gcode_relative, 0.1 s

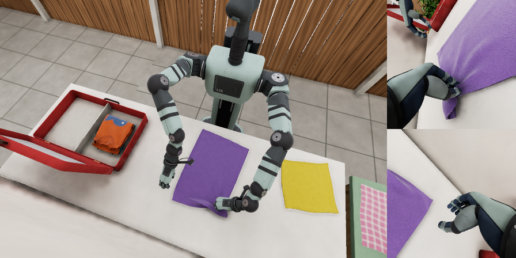R 627 -127 99, 0 1 -100, 99 -12 0, 36, tips 13 15 105, 18 64 105, 3 64 106, -10 64 102. L 633 137 15, 7 -4 -100, -16 99 -5, 2, tips 12 -27 105, 17 -41 105, 4 -42 106, -11 -40 103. Base. Camera 828 67 1082, -46 -16 -87, -33 94 0

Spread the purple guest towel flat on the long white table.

T1 G91 G1 X0.0 Y0.0 Z0.0 A0.0 B0.0 C0.0 S36.0
T2 G91 G1 X0.1 Y-0.1 Z1.2 A0.2 B-0.3 C0.0 S0.0
